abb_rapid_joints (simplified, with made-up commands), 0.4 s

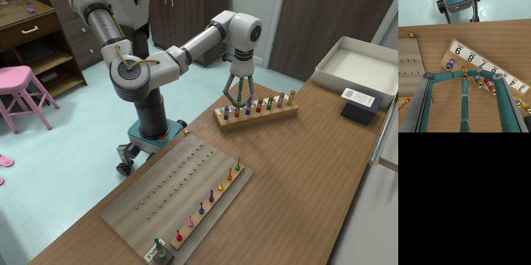R joints 58 34 -69 111 64 -99 25, 534 -91 112, 2 2 -100, 71 70 3, 12, tips 0 -12 199, 12 7 199, -10 7 199. Torso joints 395. Base. Camera 724 -790 724, -31 60 -74, 89 45 -1
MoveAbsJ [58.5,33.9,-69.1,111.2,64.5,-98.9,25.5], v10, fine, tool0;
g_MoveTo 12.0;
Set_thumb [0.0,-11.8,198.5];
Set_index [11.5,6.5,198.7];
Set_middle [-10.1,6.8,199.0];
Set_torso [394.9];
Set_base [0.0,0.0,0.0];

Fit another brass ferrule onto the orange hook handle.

MoveAbsJ [56.9,33.2,-67.5,111.3,62.9,-100.4,44.9], v20, fine, tool0;
g_MoveTo 0.0;
Set_thumb [0.0,2.3,193.5];
Set_index [-10.1,-4.9,189.2];
Set_middle [11.3,-6.3,189.0];
Set_base [-0.1,0.0,0.0];
